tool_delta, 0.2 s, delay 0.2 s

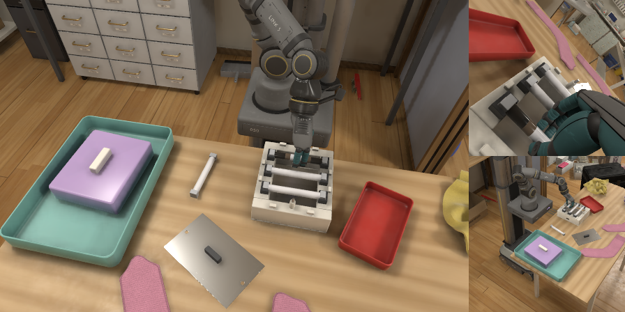R 151 617 534, 2 99 10, -21 10 -97, 15, tips 12 26 105, 18 54 105, 3 53 105. Base. Camera 689, -1 75 66, 100 1 0

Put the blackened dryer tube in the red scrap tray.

R500500500500500500485t501505498i499497499m500497500 B500500500
